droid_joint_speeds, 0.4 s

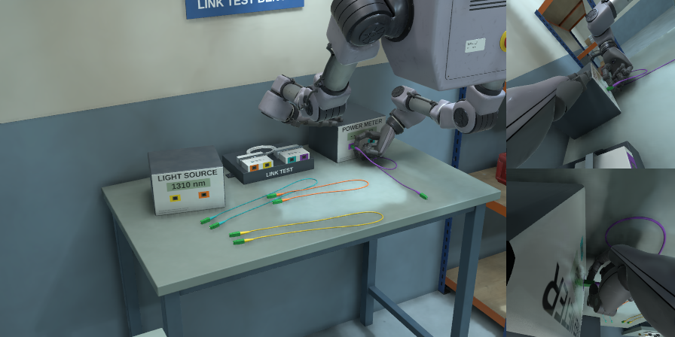R joints 15 1 73 50 -77 117, 545 -104 52, 46 89 -7, -24 4 -97, 0, tips 11 40 107, 22 57 111, 5 46 62, -12 43 56, -28 40 51. L joints 37 -9 49 50 -75 -85, 589 1 81, 7 -34 -94, -14 93 -35, 30, tips 55 -104 74, 30 -143 97, 5 -154 101, -20 -144 97, -44 -122 85. Torso joints 606. Base. Camera -1002 926 789, 84 -37 -40, -41 -91 -3

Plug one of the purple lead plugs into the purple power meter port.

[-0.04, 0.00, 0.04, 0.00, -0.03, 0.02, 1.00, 0.001, 0.002, -0.001, 0.000, 0.000, 0.000, 0.000, 0.000, 0.000, 0.000, 0.000, 0.000, 0.000, 0.000, 0.000, -0.01, 0.00, 0.02, 0.00, -0.01, 0.01, 0.85, 0.000, 0.000, 0.000, 0.000, 0.000, 0.000, 0.000, 0.003, 0.000, 0.000, 0.000, 0.000, 0.000, 0.000, 0.000, 0.000, 0.000, 0.000, 0.000]
